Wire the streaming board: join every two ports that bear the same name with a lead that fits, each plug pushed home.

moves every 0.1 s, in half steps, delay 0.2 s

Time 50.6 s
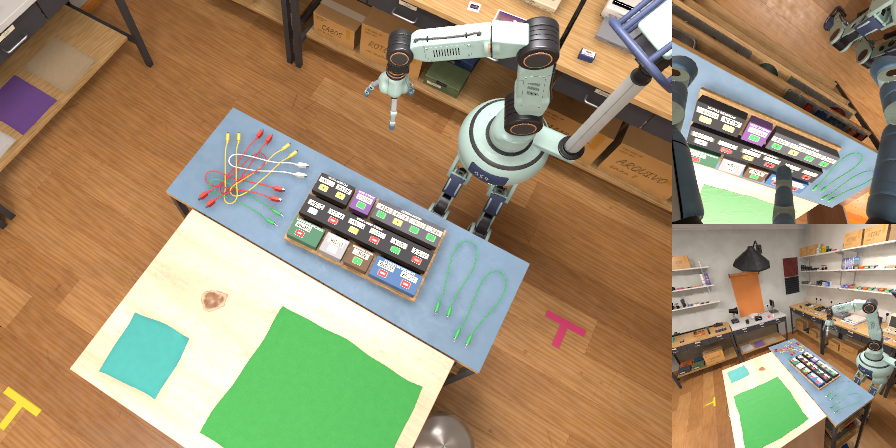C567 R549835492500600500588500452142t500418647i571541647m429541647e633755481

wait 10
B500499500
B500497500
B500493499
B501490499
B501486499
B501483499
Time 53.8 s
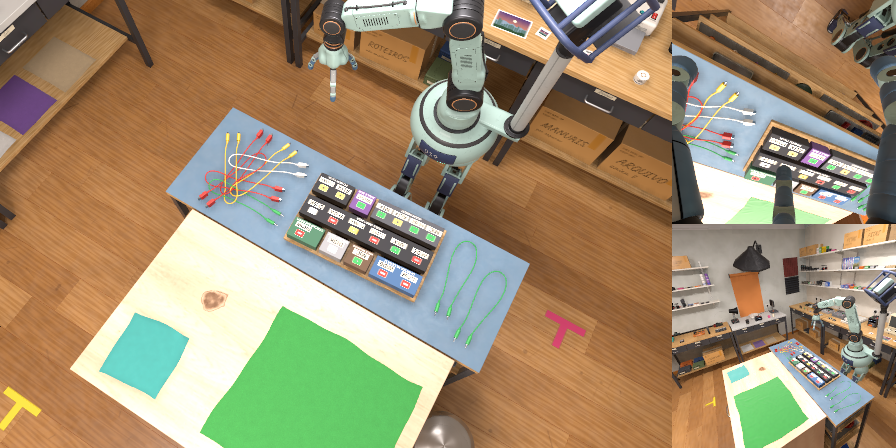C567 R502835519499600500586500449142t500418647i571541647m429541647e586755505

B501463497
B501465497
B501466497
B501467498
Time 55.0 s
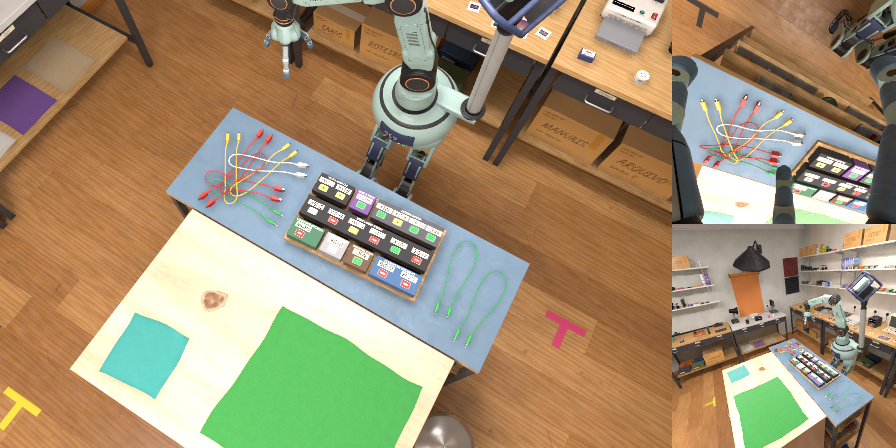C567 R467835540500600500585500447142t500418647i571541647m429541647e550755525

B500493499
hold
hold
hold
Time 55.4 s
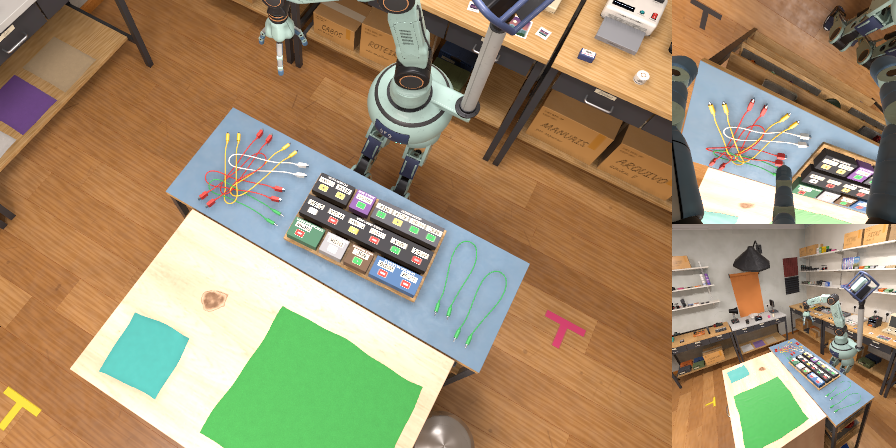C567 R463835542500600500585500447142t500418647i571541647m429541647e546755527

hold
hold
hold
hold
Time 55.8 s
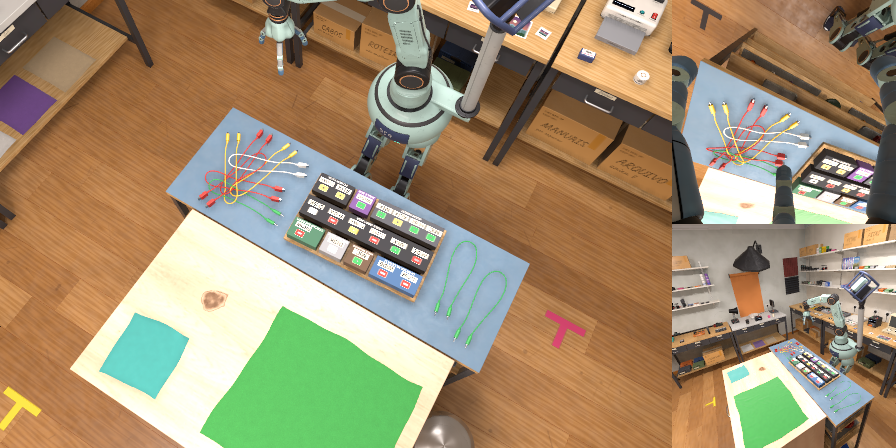C567 R463835543500600500585500447142t500418647i571541647m429541647e546755527

R500494477497508500500t500502500i498499500m502499500
R500494452493516495500t500512500i490494500m510494500
R499514430490522487500i490494500m510494500
R498540420488524479500t500510499i491495499m509495499
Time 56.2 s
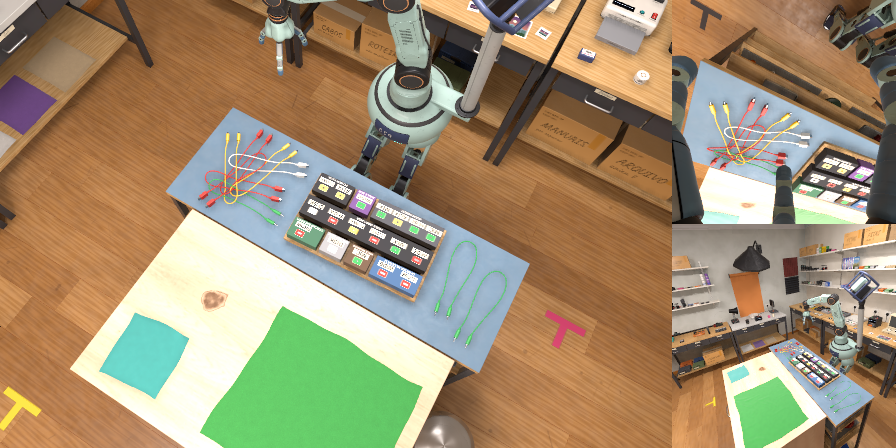C567 R463834541500600499584500445142t500419647i570540647m430540647e546755527

R498558413491522472500t500507499i491495499m509495499
R499566414492520471500t500505500i490495500m510495500
R500568416495520471500t500505500i489494500m511494500
R500572416498520468500t500506500i489494500m511494500
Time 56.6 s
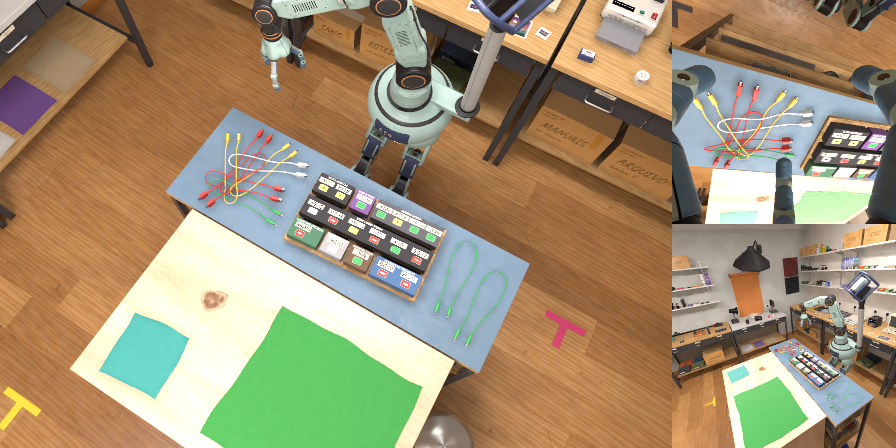C567 R463841524513599492572485433117t500433646i557533647m443533647e538758525

R501574418501520469500t500508500i490494500m510494500
R501576420502518470500t500508500i490494498m510494498
R504578421503516472500t500509500i490494494m510494494
R504578424506516472500t500509500i490494491m510494491
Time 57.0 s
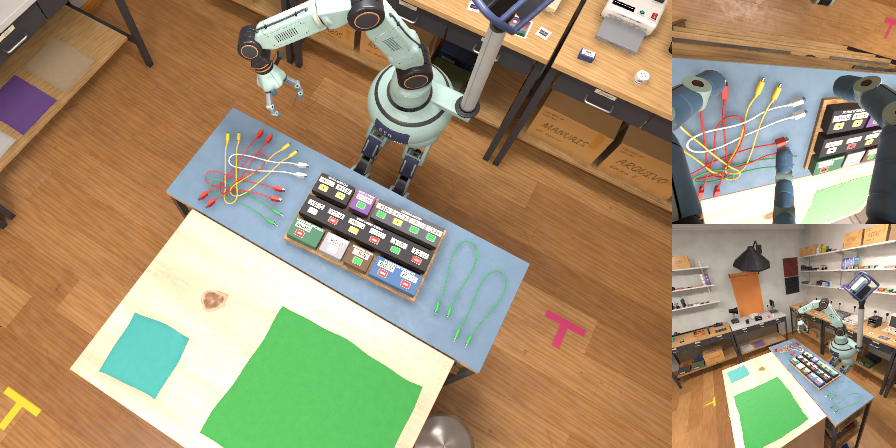C567 R464856506534593488556469423092t500441646i544526647m456526647e522767520

R503580426509516473500t500509500i488493488m512493488
R506582429510516474500t500512495i489494492m510494492
R508586433511516476500t500512491i490494495m510494495
R510586439513514477500t500512489i492495499m508495499
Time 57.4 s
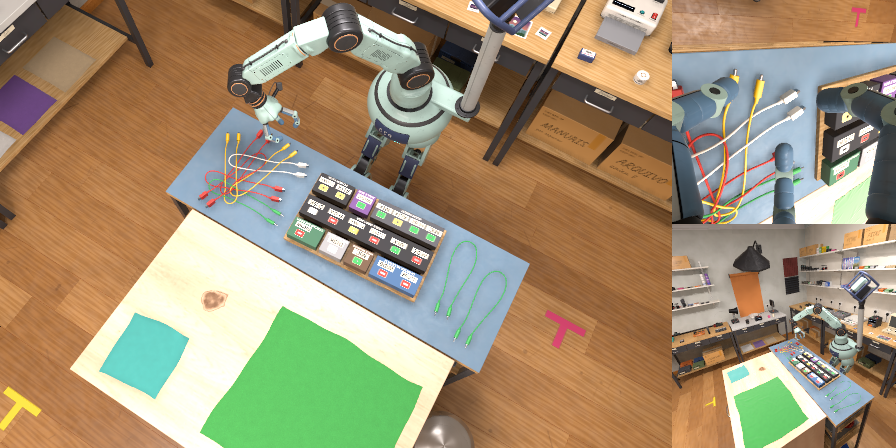C567 R465873489552585488539464416063t500452646i530518637m470518637e507781512

R511572456509510483500t500512491
R510554474506506488500t500509495i496497500m505497500
R507528489t500507498
R503510498t500505499
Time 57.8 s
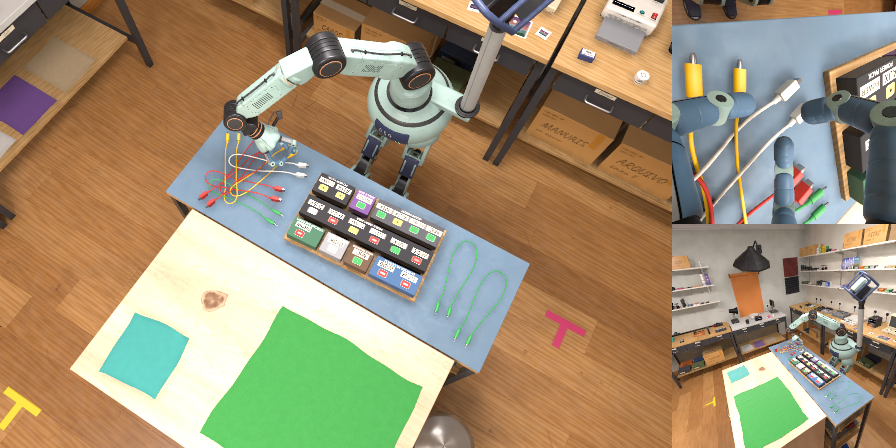C567 R467890476564576489525466409036t500468635i520511633m480511633e497797504

R500500500500500500500t500505500i499500500
Rt500503500
Rt500504499i496498498m503498498
R503502500t500501500i499500500m500500499
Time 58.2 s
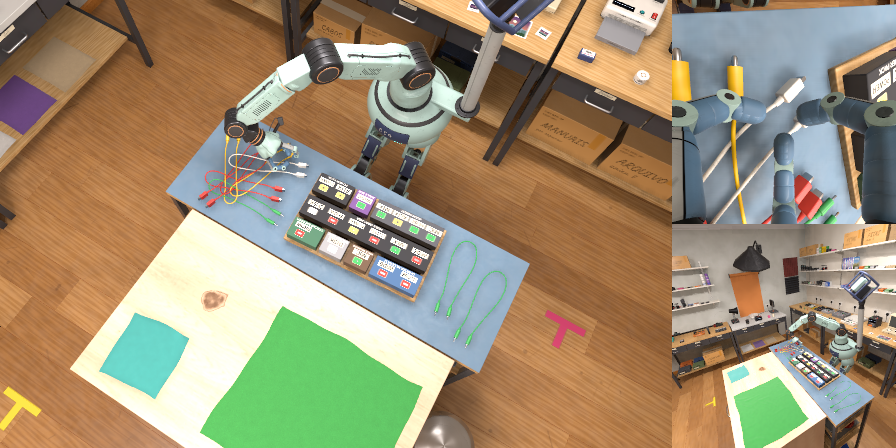C567 R468894475566574490523467408026t500476633i518510633m483510633e495801503

R519512495t500502500i501500500m499501500
R533522490498498501500
R529534492
R520538497
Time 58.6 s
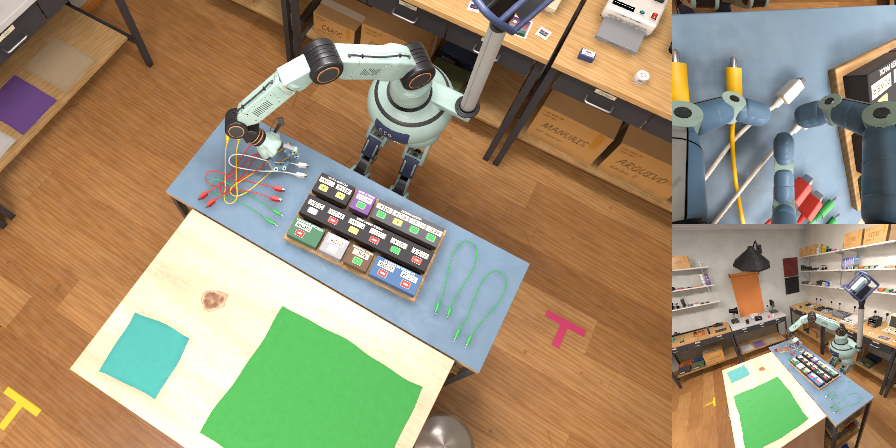C567 R469895475566574490523467409023t500479633i516509632m484509632e496800502

R509532498
R503528500t500502503i496498500m504498500
R501526502
Rt500500504i496498500m504497500
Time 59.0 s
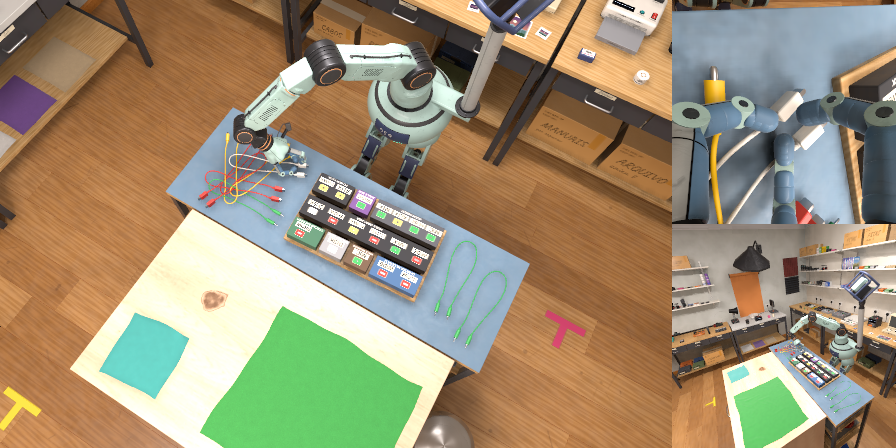C567 R474900473565575491524468408019t500487629i517510633m483510632e497800501

Rt500500504i496498500m503497500
R500518500t500500504i496498500m503497500
Rt500500504i496498500m503497500
Rt500500504i499500500m503497500
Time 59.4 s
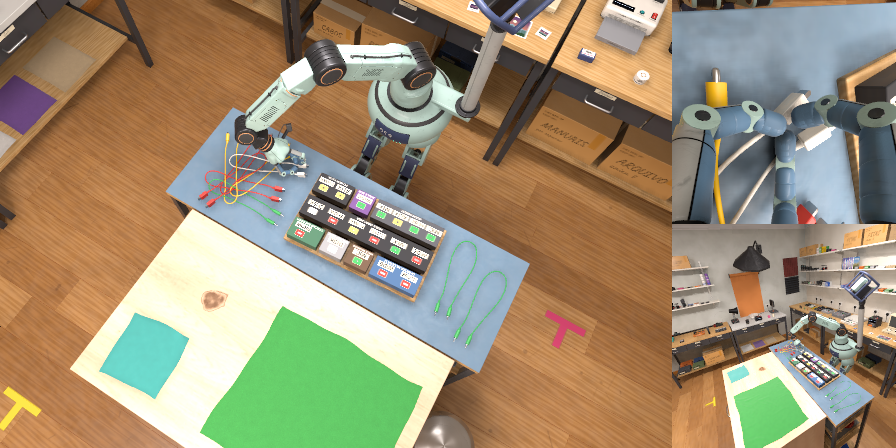C567 R474901474564576491524469408008t500494629i513507633m488509632e497800500

Rt500500504m503497500
Rt500501504i500499499m499499500
hold
Rt500501503
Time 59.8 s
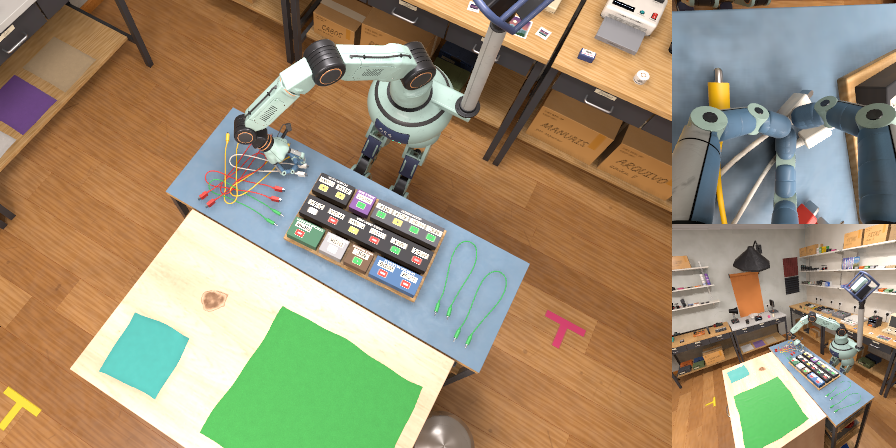C567 R474901474565575490524468408004t500498629i513509633m490508633e497800501

Rt500498502i497497498m503495497
R503512495t500499501i495496497m505494496
R503506495
R502496496i494497497m506494496
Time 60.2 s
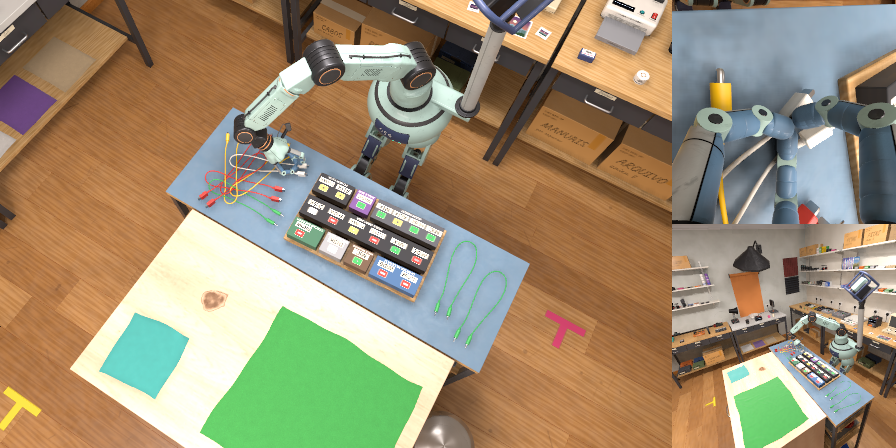C567 R474901474565575490524467409003t500500629i513508633m490509633e496800501

R503486498t500501501i494497497m507494495
R502476499t500502500i495497497
R500466500t500503498i494497496m507494494
R498462501t500504498i494497496m508494494
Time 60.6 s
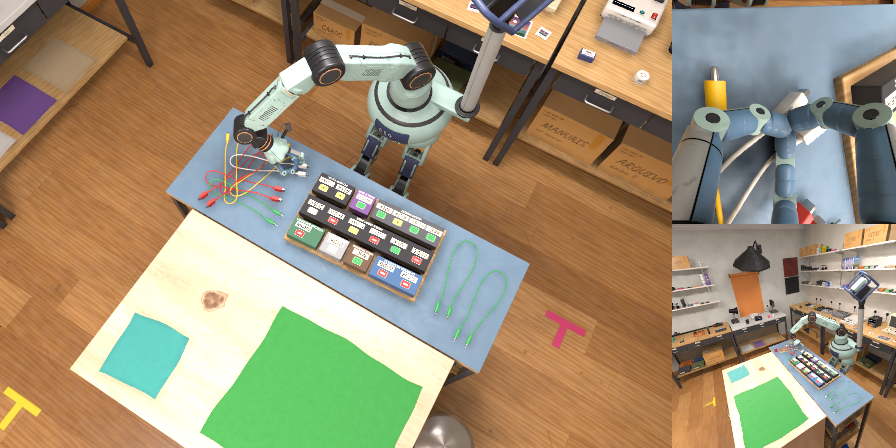C567 R474900473566575490524467409001t500498630i510506631m491507632e497800501

R498478501t500505497i493496495m509494493
R500494500i493496495m509493493
Rt500505496i492495494m510493492
R500506500i492496494m509493493
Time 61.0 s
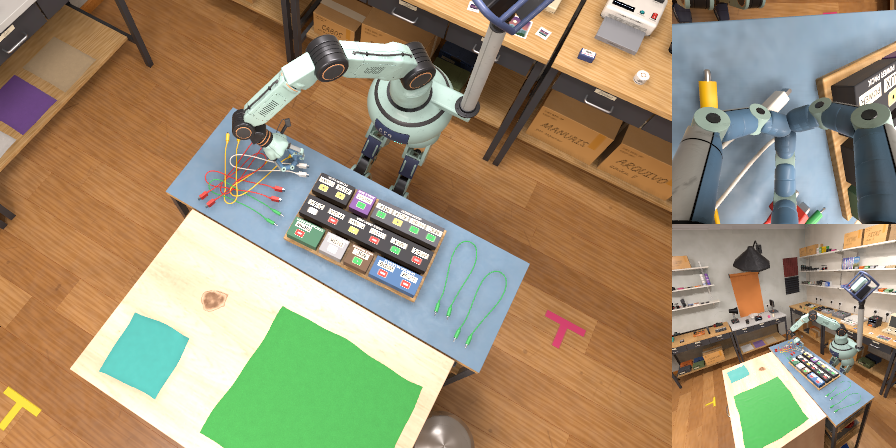C567 R474893473566575490524466409000t500498631i509505631m492506632e499796502

R500520500t500498499i497498497m504496496
R496526501502500499500t500487501i504503500m495502499
R488512501t500482502i508506501m491505500
R480490503i508506502m491505502
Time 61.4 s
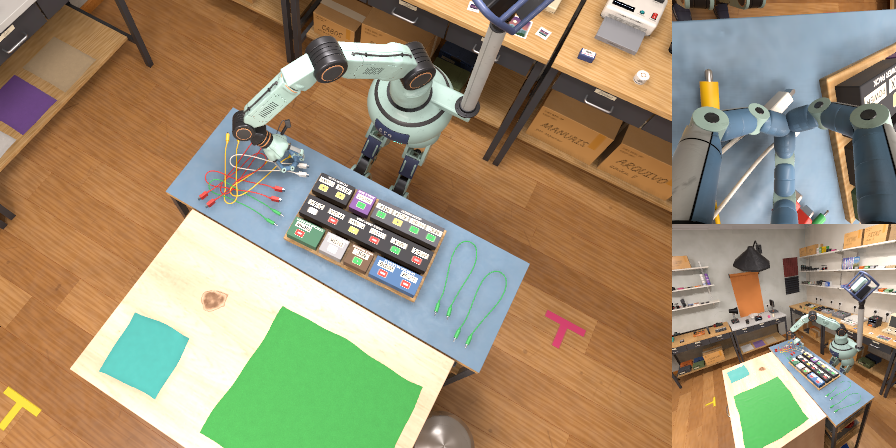C567 R474896473566574490524466409000t500496630i509505631m491505632e498797501

R474468505
R475462504t500498500i502501501m498501501
R484476502
hold
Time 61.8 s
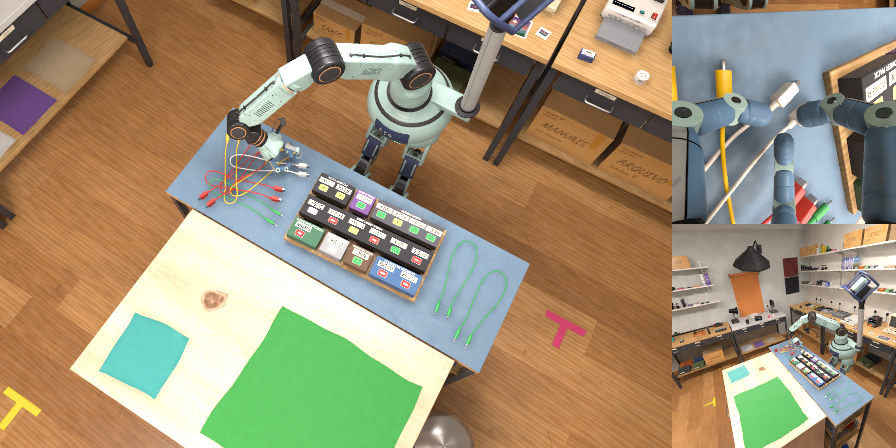C567 R469892474566574490524467409024t500480633i517510633m483510633e497799502

hold
R499502496498490501500
R499504493498480501500
R502512493500478500500
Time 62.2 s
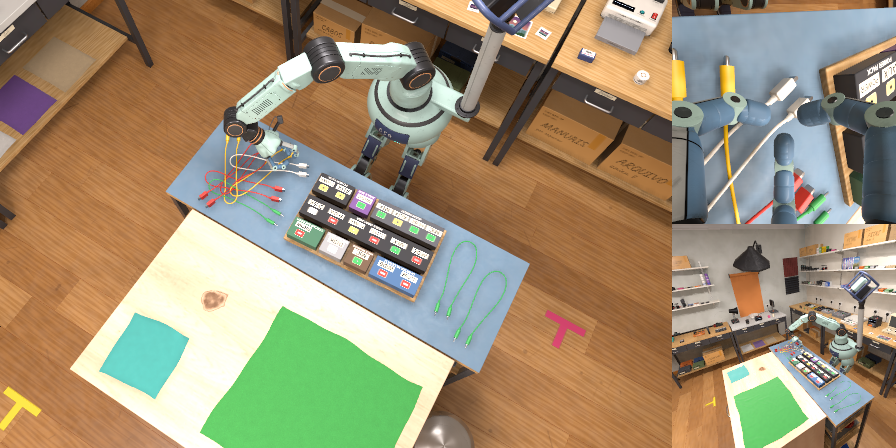C567 R468891474566574490524467409024t500480632i517511633m483510633e497799503

R505518493502482499500
hold
R502504499
hold
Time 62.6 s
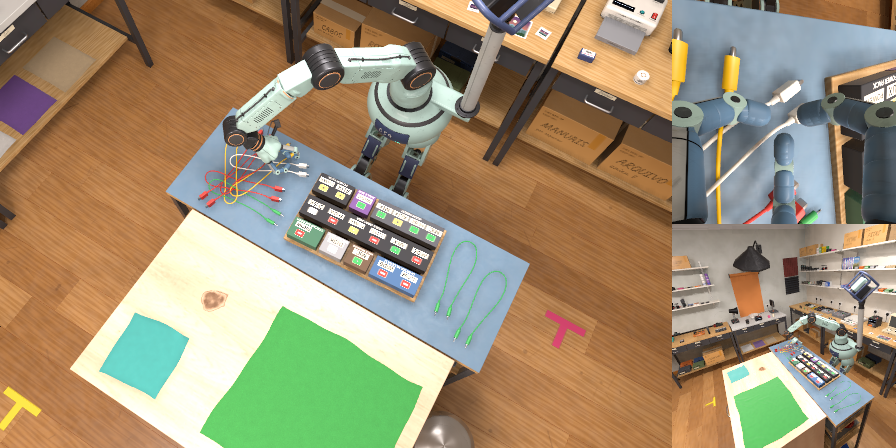C567 R469893473567574500537467413024t500480632i517511633m483510633e496802499

hold
R514514502500498500500
R527530502498496501500
R528538501
R520540500500498500500
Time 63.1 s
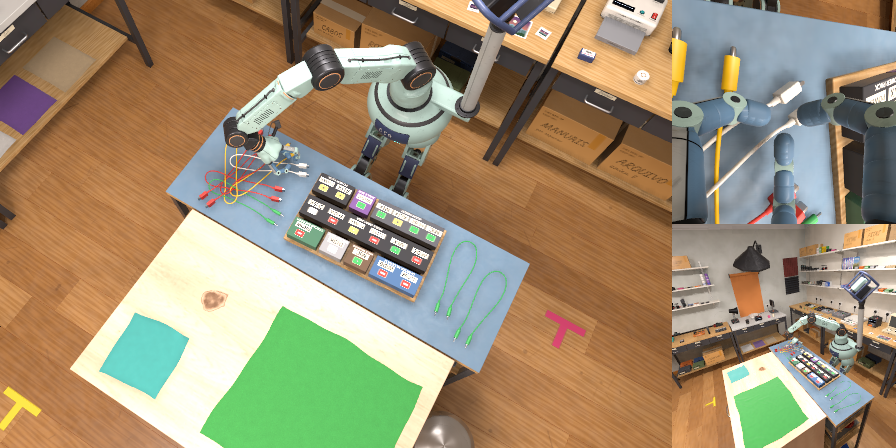C567 R470894473567574501538467413024t500480632i517511633m483510633e496802499

R510534500t500499501
R503522500
R502516499t500504502i496497500m503497501
R502516499
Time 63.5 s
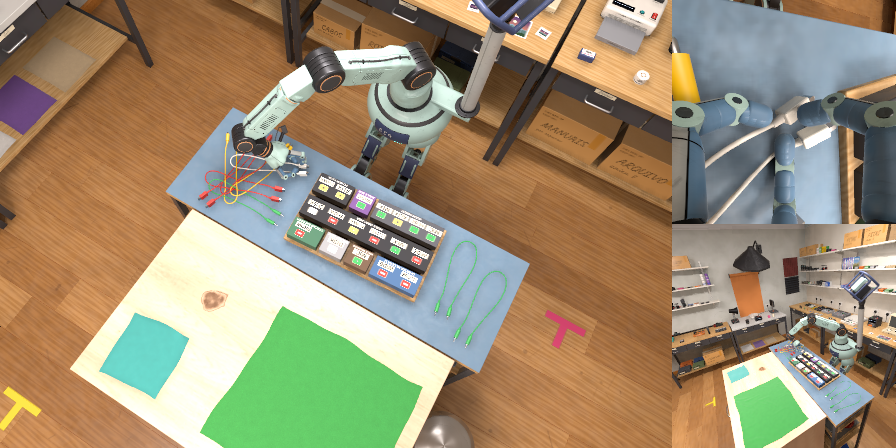C567 R474901473567574502539467414023t500482631i517511633m484511632e497803497

Rt500503502i495497500
Rt500504501i499499500m503495500
Rt500504500m503496500
Rt500504500m503496500
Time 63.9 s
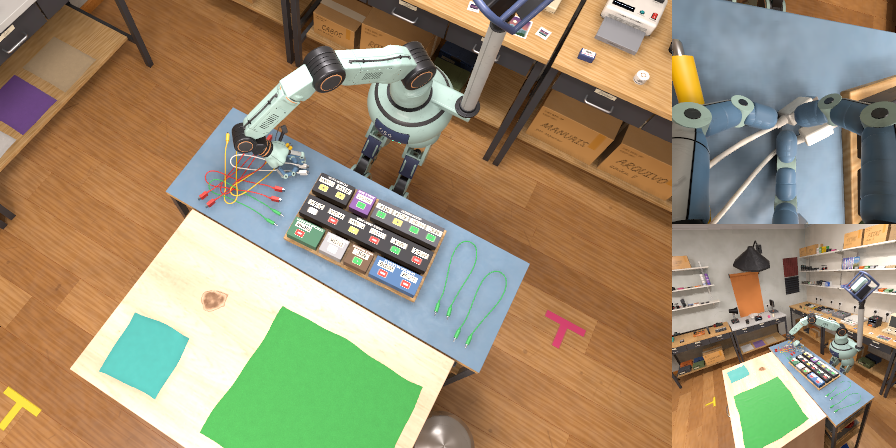C567 R474902474566575502539468414016t500485632i516509633m488510633e497803497

Rt500504500m503496500
Rt500499500i499499499m503496500
Rt500499500m500499500
Rt500503498i494496497m504496497
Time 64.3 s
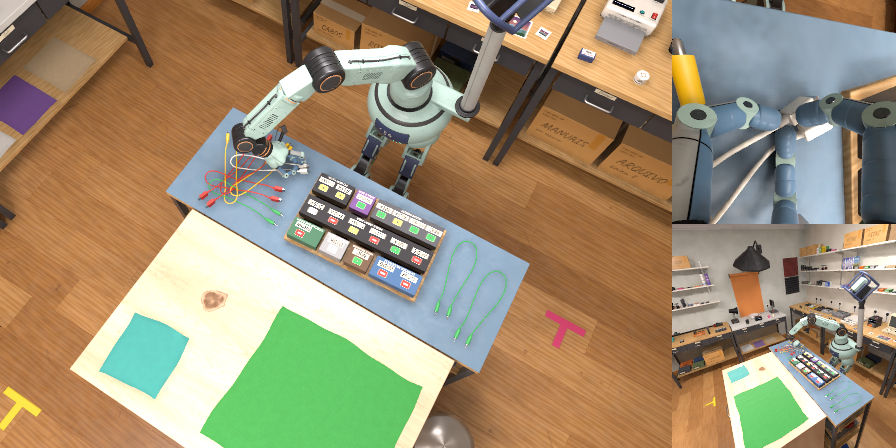C567 R474902474566575502539468414011t500489632i516510633m492506632e496804497

R503510498
R503502498
R503492498
R503480500
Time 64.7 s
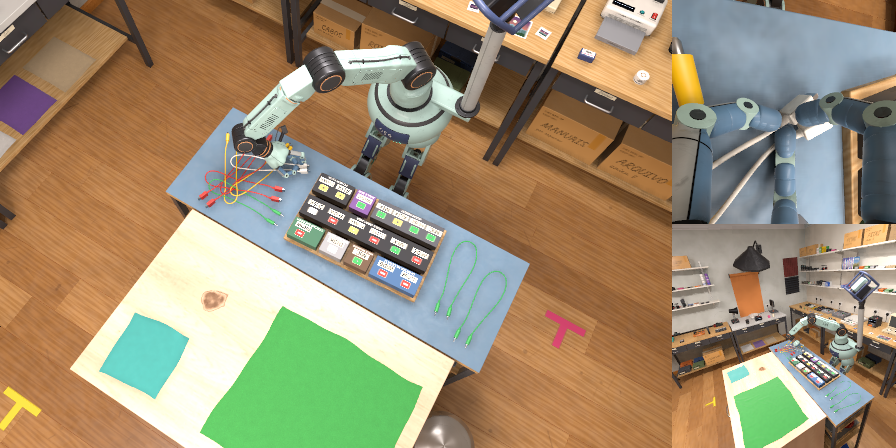C567 R474902474566575502539468414010t500489632i517509632m492506632e497804497

R501472502i496498498
R500466500t500504498i496499498m505496496
R499464498t500505498i496498498m506496495
R500476500i496498498m506495495
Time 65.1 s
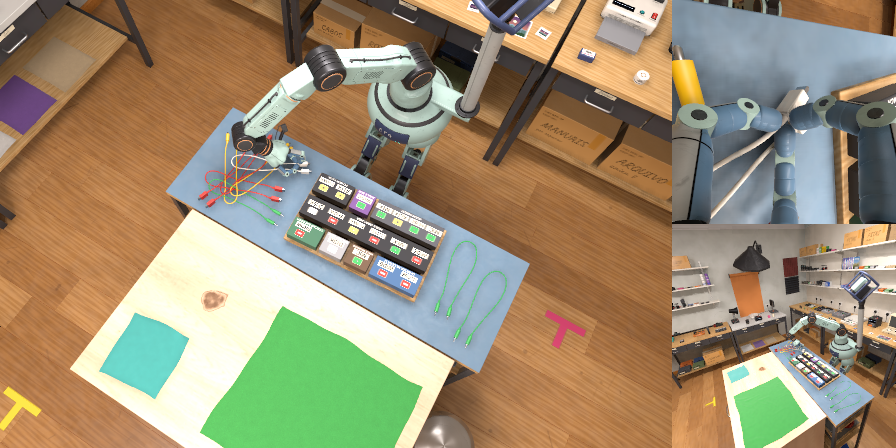C567 R474898473567575502539467414006t500489632i512506631m492505633e498801498

Rt500506497i497498498m507494494
R498498501t500506496i497498498m508493493
Rt500507496i497498498m509493493
Ri496498498m509492492
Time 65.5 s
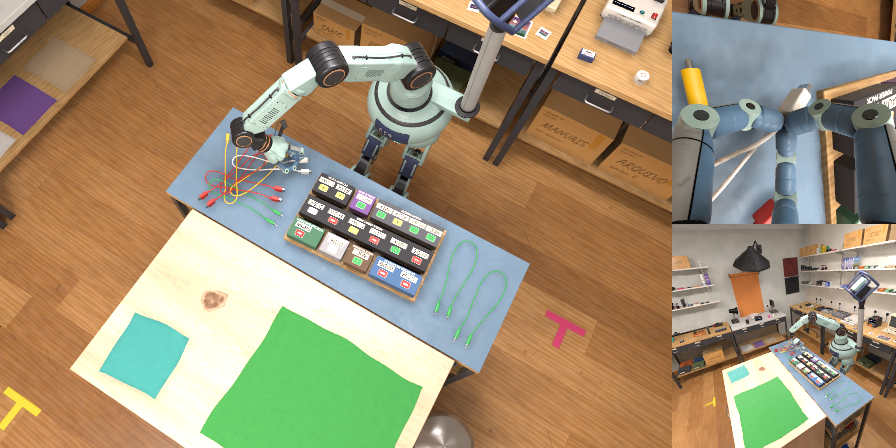C567 R474893473567575501539467414003t500491632i508505629m493506632e499798498

Rt500507495
R487494505498502501500
R464482518498506507500
R439472532498512514500
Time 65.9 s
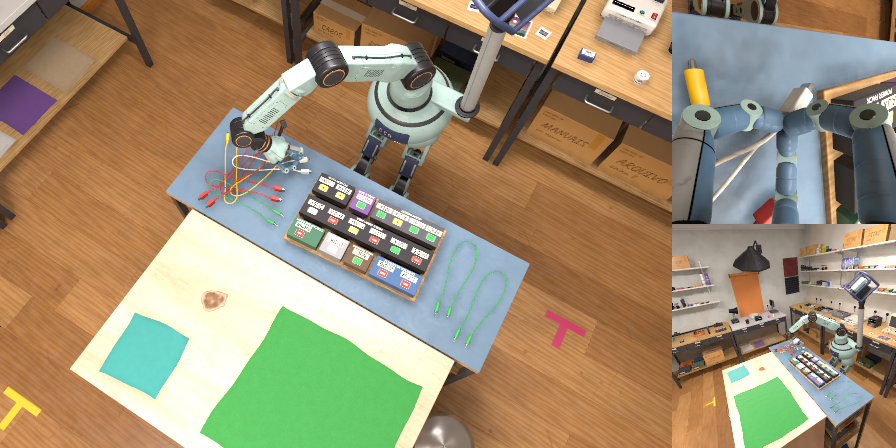C567 R474893474567574502539467414001t500491632i507504628m494507632e499799498

R422464540498516520500
R418458541499516524500
R418454541501516527500
R418450539503516530500
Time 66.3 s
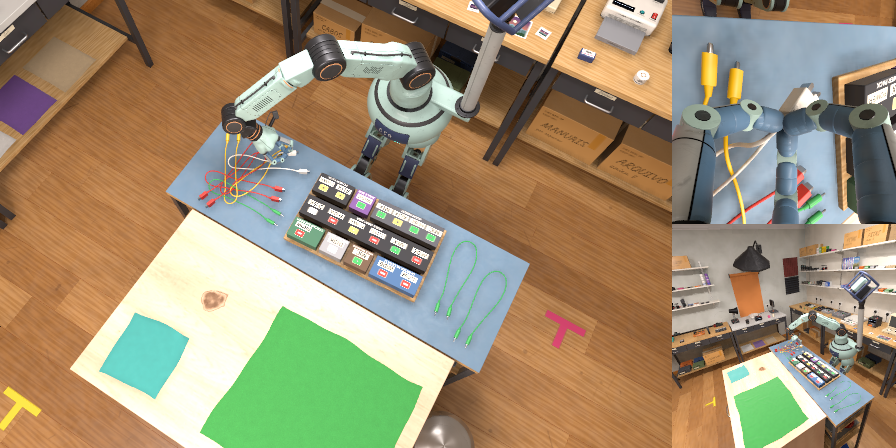C567 R464889478561579496536468412001t500491632i507504628m494507632e497797504

R420448537503516530500
R423442535505516532500t500507495m510491492
R426436532506516531500
R434428526507516532500
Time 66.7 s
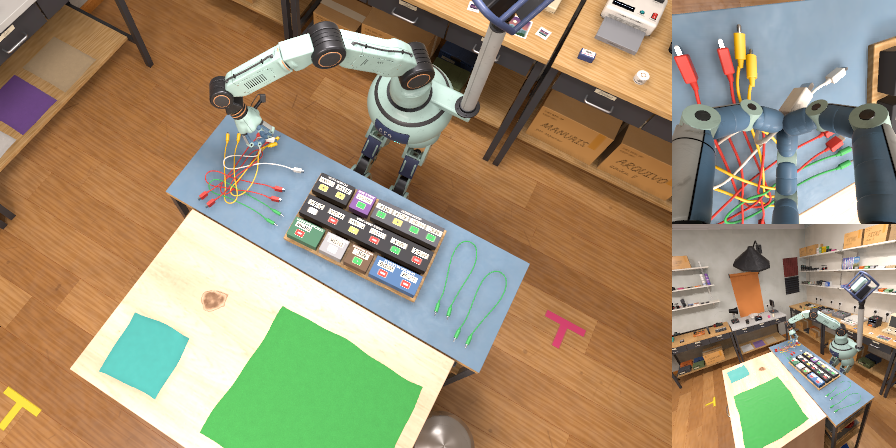C567 R446879487543590491531476408001t500491632i507504628m494507632e498792511

R445420518506516533500t500508495i496498498
R461412508506514533500
R471404502506514533500
R479398493505512532500
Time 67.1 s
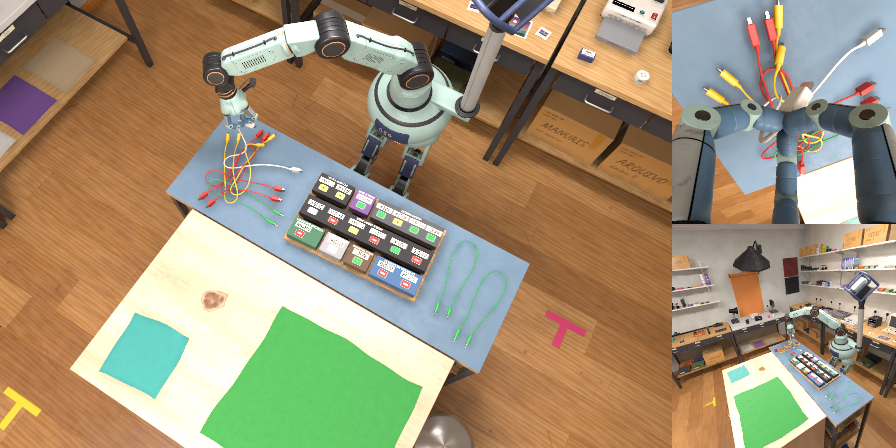C567 R429862493517598491523487404001t500491632i507503628m494507633e502785515

R485398491503510530500
R486396488501510530500
R486396488499508528500t500509494i494497497m512490490
R489398489499508528500t500510493i493497495m513489488
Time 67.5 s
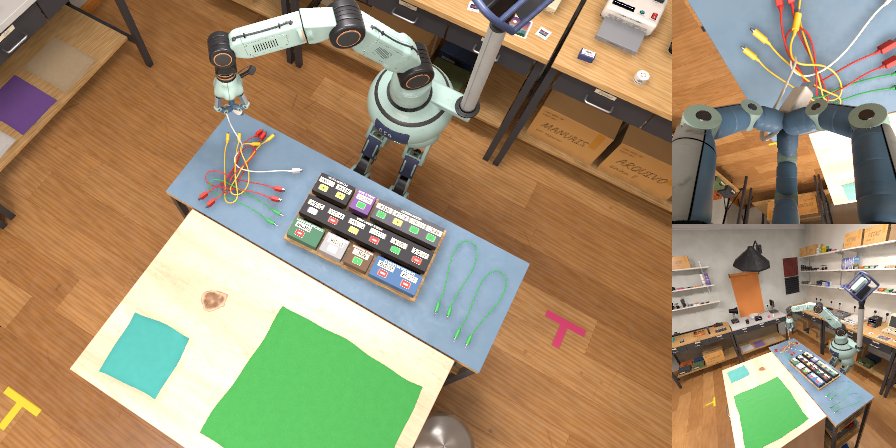C567 R424841493493600494516495401001t500492632i507503629m494507633e512775515

R489398489498508530500t500511492i491496494m514488487
R489398486495508529500t500512492
R489398486495508529500
R489398486495508529500m514487486
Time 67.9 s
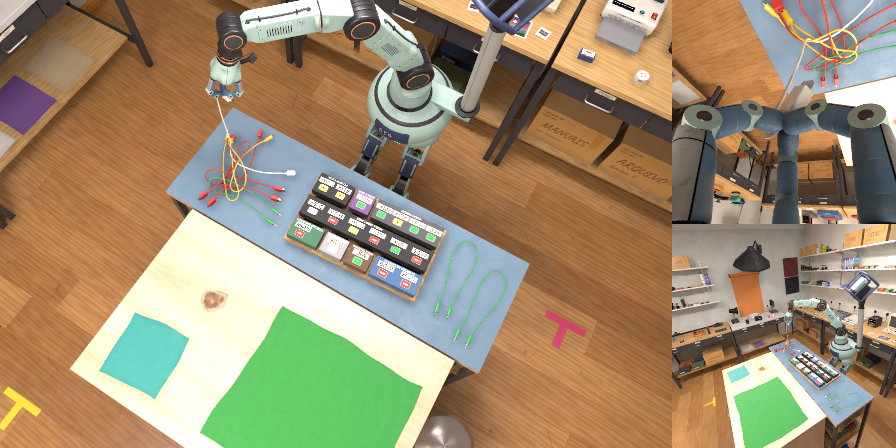C567 R420818490471595494511497401000t500492633i507503629m495507633e522768516

R490398487495508529500
R490400487494510528500
R489398486492510529500
R488398484491510530500
